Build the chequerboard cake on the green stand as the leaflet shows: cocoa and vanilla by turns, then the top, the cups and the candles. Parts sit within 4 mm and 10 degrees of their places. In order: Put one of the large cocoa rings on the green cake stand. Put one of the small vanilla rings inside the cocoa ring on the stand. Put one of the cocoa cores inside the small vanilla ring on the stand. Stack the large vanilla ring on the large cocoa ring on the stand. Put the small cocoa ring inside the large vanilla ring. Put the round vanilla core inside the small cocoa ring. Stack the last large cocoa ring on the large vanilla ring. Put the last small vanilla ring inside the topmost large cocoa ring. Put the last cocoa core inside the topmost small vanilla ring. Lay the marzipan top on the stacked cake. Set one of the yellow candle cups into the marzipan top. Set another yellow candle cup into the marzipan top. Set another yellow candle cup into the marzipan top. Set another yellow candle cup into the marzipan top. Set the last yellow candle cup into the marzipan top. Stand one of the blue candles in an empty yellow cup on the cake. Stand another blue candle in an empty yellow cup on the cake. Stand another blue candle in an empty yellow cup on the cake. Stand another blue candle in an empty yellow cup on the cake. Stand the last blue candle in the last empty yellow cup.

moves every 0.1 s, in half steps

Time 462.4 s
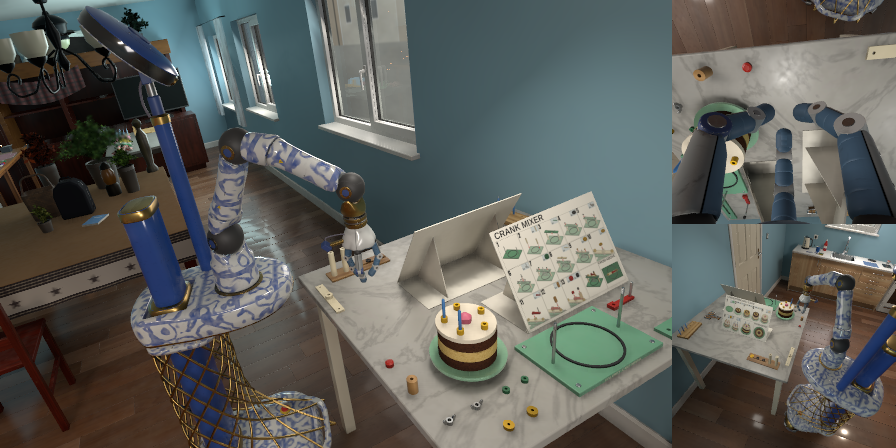C524 R491655509500600500519500598023t500481647i517510646m483510647e422562535

B489544446
B488546445
B488547443
B488549441
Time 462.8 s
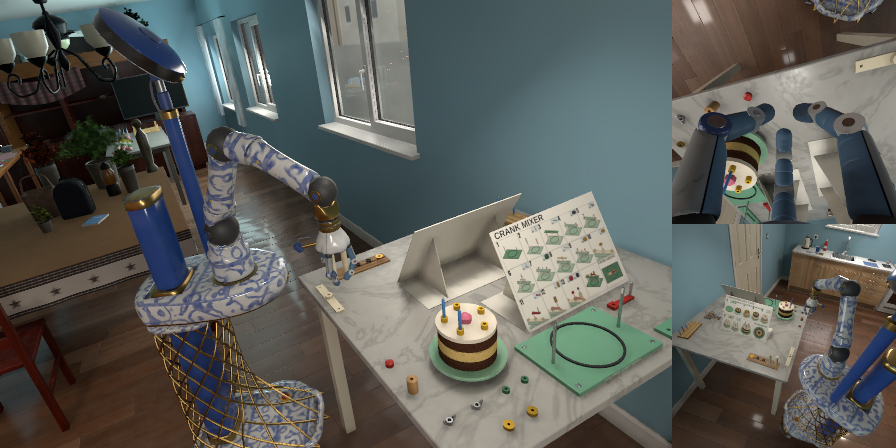C524 R474655509500600500536500593023t500481647i517510646m483510647e411562547

B488550439
B488551438
B488551438
B487552436
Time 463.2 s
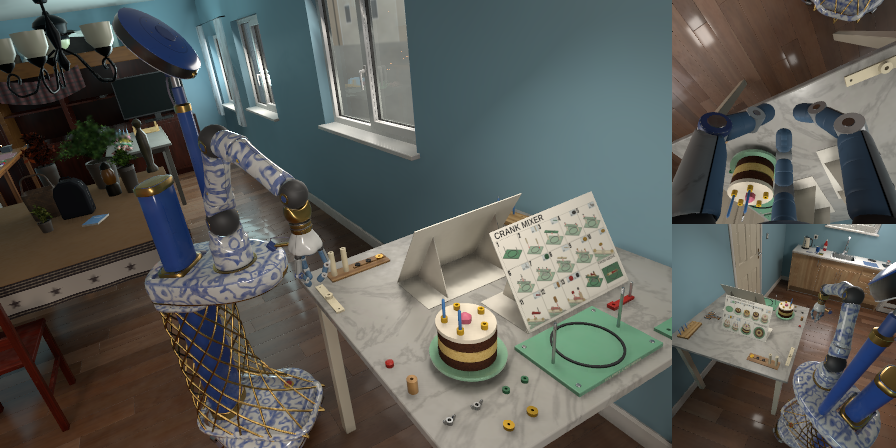C524 R455655513500600500553500585023t500481647i517510646m483510647e401562562

B487552437
B487553436
B488552437
B488552437
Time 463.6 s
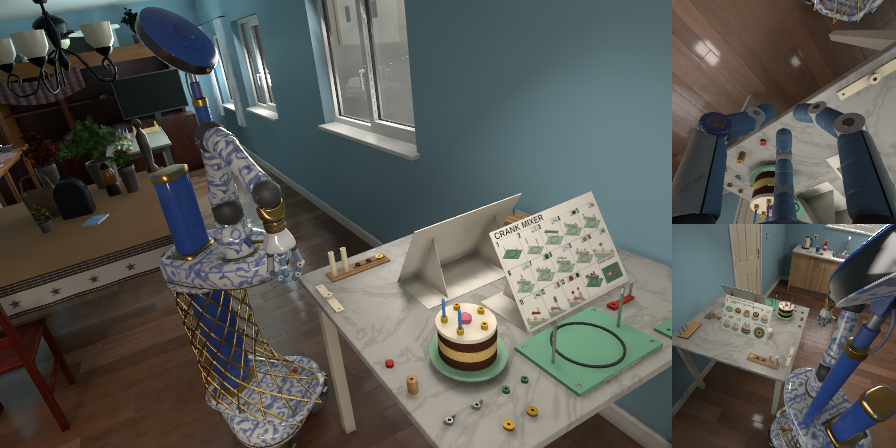C524 R437655520500600500568500573023t500481647i517510646m483510647e393562579

B488551437
B487551438
B488550440
B488549440
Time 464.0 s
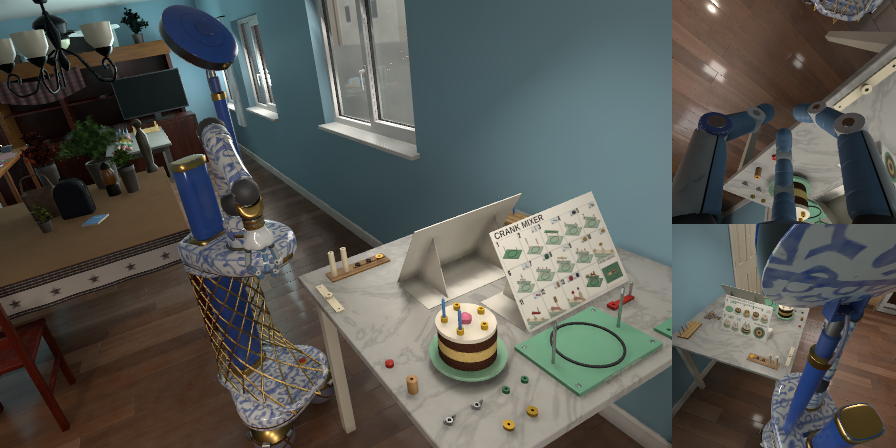C524 R421655530500600500581500559023t500481647i517510646m483510647e389562596

B488548441
B488547443
B489545445
B490542448
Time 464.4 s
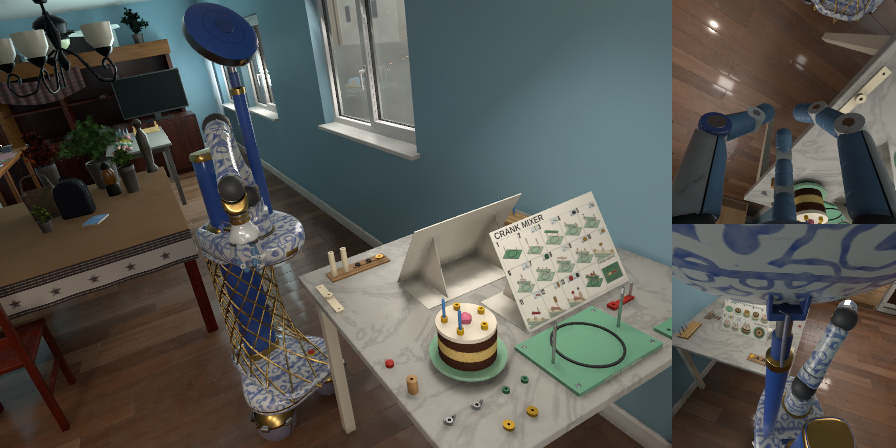C524 R409655542500600500590500545023t500481647i517510646m483510647e389562613

B489542449
B489540452
B491537455
B492534458
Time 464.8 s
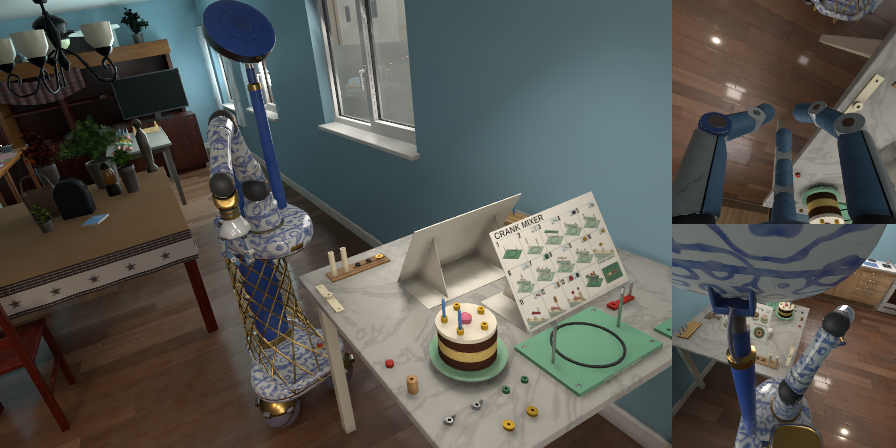C524 R400655553500600500595500531023t500481647i517510646m483510647e390562627

B491532461
B492529465
B493527467
B493525470
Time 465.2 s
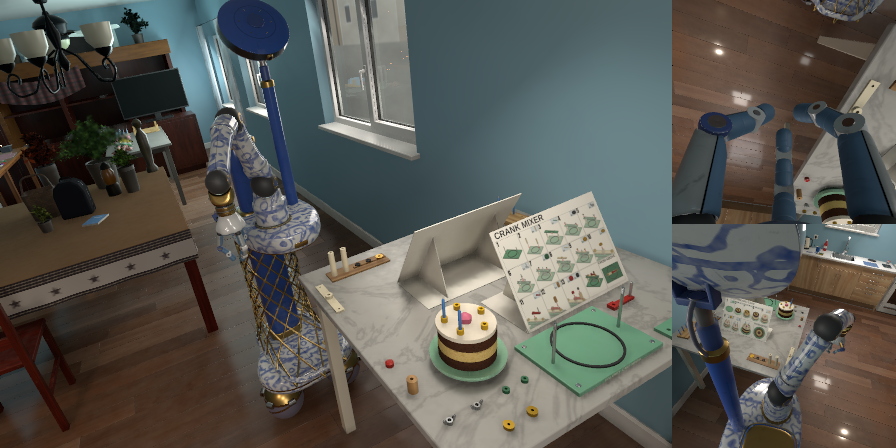C524 R395655563500600500598500521023t500481647i517510646m483510647e393562637

B494521474
B495518478
B496515482
B497512485
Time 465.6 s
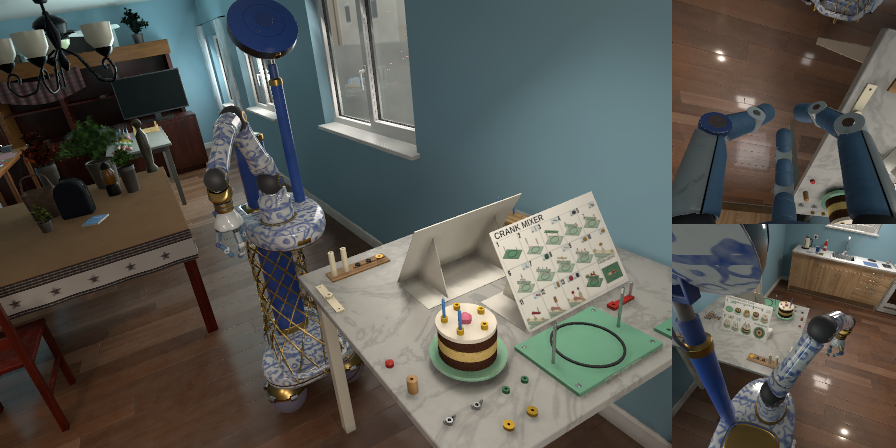C524 R393655568500600500599500515023t500481647i517510646m483510647e395562643

B497509489
B498506493
hold
hold
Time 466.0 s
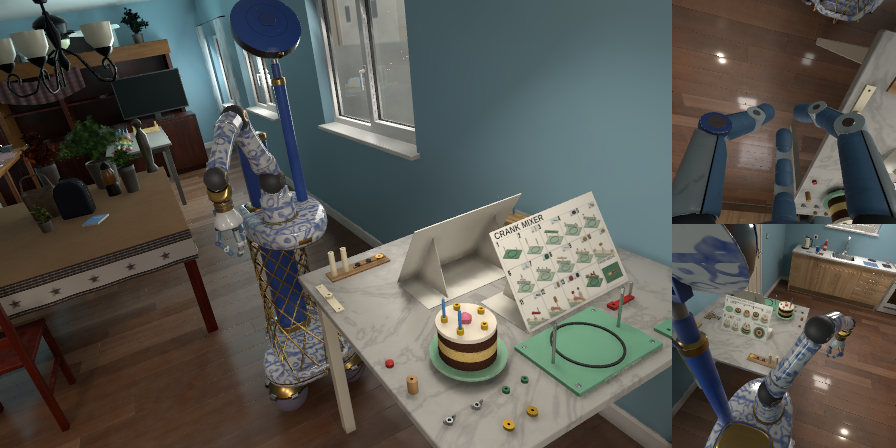C524 R392655570500600500599500513023t500481647i517510646m483510647e396562645

hold
hold
hold
hold
B500501500
